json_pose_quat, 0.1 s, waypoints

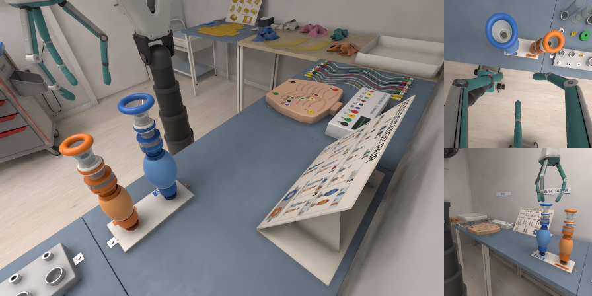R 327 -386 358, 1 0 -100, -39 -92 0, 78, tips 0 -46 199, 39 22 199, -40 23 199. Base. Camera 844 -485 540, -54 52 -67, 73 68 -6
{"arm": {"position": [0.327, -0.386, 0.358], "rotation": [0.000, -0.980, 0.197, -0.003], "gripper": 0.078, "thumb": [0.000, -0.046, 0.199], "index": [0.039, 0.022, 0.199], "middle": [-0.040, 0.023, 0.199]}, "base": [0.000, 0.000, 0.000]}

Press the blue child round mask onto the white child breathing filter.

{"arm": {"position": [0.324, -0.387, 0.358], "rotation": [0.000, -0.979, 0.201, 0.002], "thumb": [0.000, -0.045, 0.199], "index": [0.038, 0.022, 0.199], "middle": [-0.039, 0.023, 0.199]}}
